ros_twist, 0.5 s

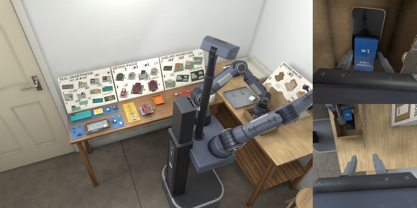R 613 -160 292, 0 22 -98, 100 0 0, 40. L 525 54 26, 0 0 -100, -100 -1 0, 59. Base. Camera -626 -873 1423, 23 68 -70, 94 -33 -1

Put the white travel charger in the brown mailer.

right_twist: {linear: {x: 0.000, y: 0.000, z: 0.000}, angular: {x: 0.00, y: 0.00, z: 0.00}}
right_gripper: {position: 0.040}
left_twist: {linear: {x: -0.002, y: 0.027, z: 0.138}, angular: {x: 0.00, y: 0.00, z: 0.15}}
left_gripper: {position: 0.059}
cmd_vel: {linear: {x: 0.000, y: 0.000}, angular: {z: 0.000}}
